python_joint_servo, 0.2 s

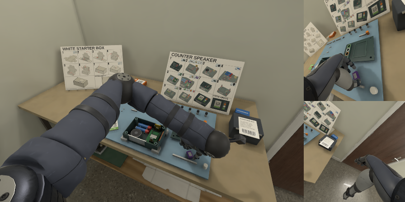R joints -11 130 22 114 104 -51 43, 500 -305 312, 0 0 -100, 100 0 0, 96, tips 15 -12 123, 21 106 124, 4 106 125, -13 107 122, -28 104 102. L joints 90 21 -108 108 57 -98 133, 503 94 37, 0 1 -100, -73 -68 0, 21, tips 15 -22 124, 15 -72 126, 6 -44 74, -10 -40 66, -21 -39 60. Torso joints 632. Base. Head 33 37. Camera 123 47 558, 67 43 -60, 54 -84 0
right.servo_j([-0.184, 2.267, 0.385, 1.994, 1.821, -0.897, 0.754])
right.gripper.move(0.096)
right.move_thumb(0.015, -0.012, 0.123)
right.move_index(0.021, 0.106, 0.124)
right.move_middle(0.004, 0.106, 0.125)
right.move_ring(-0.013, 0.107, 0.122)
right.move_little(-0.028, 0.104, 0.102)
left.servo_j([1.571, 0.372, -1.890, 1.884, 0.992, -1.710, 2.316])
left.gripper.move(0.021)
left.move_thumb(0.015, -0.022, 0.124)
left.move_index(0.015, -0.072, 0.126)
left.move_middle(0.006, -0.044, 0.074)
left.move_ring(-0.010, -0.040, 0.066)
left.move_little(-0.021, -0.039, 0.060)
torso.move(0.632)
base.move(0.000, 0.000, 0.000)
head.move(0.575, 0.645)

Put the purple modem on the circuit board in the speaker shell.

left.servo_j([1.558, 0.375, -1.898, 1.884, 0.975, -1.704, 2.323])
left.move_thumb(0.016, -0.022, 0.124)
left.move_middle(0.006, -0.044, 0.073)
left.move_little(-0.021, -0.039, 0.059)
head.move(0.573, 0.645)
